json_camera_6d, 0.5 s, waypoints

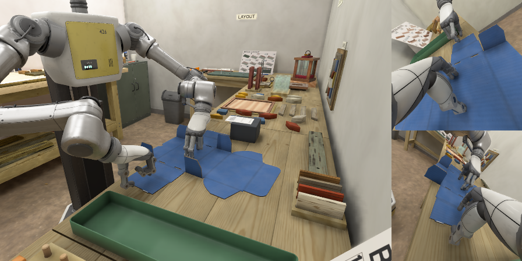R -162 145 673, 11 88 47, 70 -40 59, 28, tips 15 20 122, 17 81 124, 7 47 80, -11 43 72. L -8 79 844, 0 93 37, 27 -35 90, 79, tips 11 -4 134, 25 -101 135, 7 -98 135, -11 -43 71. Base. Camera 407, 0 -93 -37
{"right": {"position": [-0.162, 0.145, 0.673], "rotation": [-0.702, -0.267, 0.661, 0.704, -0.401, 0.586], "gripper": 0.028, "thumb": [0.015, 0.020, 0.122], "index": [0.017, 0.081, 0.124], "middle": [0.007, 0.047, 0.080], "ring": [-0.011, 0.043, 0.072]}, "left": {"position": [-0.008, 0.079, 0.844], "rotation": [-0.963, -0.101, 0.249, 0.269, -0.354, 0.896], "gripper": 0.079, "thumb": [0.011, -0.004, 0.134], "index": [0.025, -0.101, 0.135], "middle": [0.007, -0.098, 0.135], "ring": [-0.011, -0.043, 0.071]}, "base": [0.000, 0.000, 0.000]}

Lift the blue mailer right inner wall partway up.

{"right": {"position": [-0.155, 0.156, 0.685], "rotation": [-0.701, -0.272, 0.659, 0.704, -0.406, 0.582], "gripper": 0.028, "thumb": [0.015, 0.021, 0.122], "index": [0.017, 0.082, 0.123], "middle": [0.006, 0.047, 0.080], "ring": [-0.011, 0.044, 0.071]}, "left": {"position": [-0.008, 0.090, 0.850], "rotation": [-0.964, -0.101, 0.246, 0.265, -0.356, 0.896], "gripper": 0.083, "thumb": [0.011, -0.001, 0.134], "index": [0.026, -0.100, 0.136], "middle": [0.007, -0.102, 0.135], "ring": [-0.011, -0.043, 0.071]}, "base": [0.000, 0.000, 0.000]}
